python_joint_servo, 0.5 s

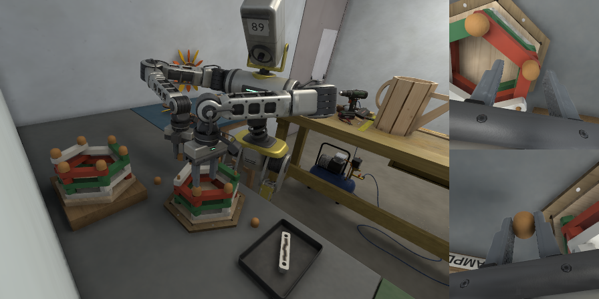R joints 98 42 -106 115 -89 78 -124, 391 -147 95, 0 0 -100, -26 97 0, 25. L joints 105 15 -106 69 108 -84 -53, 533 70 172, 1 0 -100, 97 -24 1, 50. Torso joints 432. Base. Camera 956 367 553, -76 -43 -48, -53 84 9
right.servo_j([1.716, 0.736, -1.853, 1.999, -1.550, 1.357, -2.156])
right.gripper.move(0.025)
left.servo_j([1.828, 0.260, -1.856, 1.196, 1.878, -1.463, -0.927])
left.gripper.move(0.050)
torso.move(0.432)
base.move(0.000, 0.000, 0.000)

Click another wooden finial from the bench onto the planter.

right.servo_j([1.829, 0.475, -1.744, 1.754, -1.355, 1.477, -2.152])
right.gripper.move(0.000)
left.servo_j([1.906, 0.625, -1.927, 1.630, 1.831, -1.401, -0.741])
